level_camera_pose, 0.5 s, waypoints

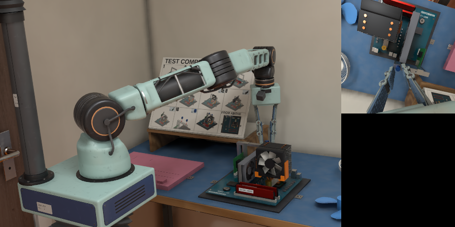R 282 602 1782, 0 100 0, -100 0 6, 24. Base. Camera 726, -2 27 96, 100 8 0
R570650696500600500400500506024 B500500500

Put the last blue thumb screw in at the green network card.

R571648696
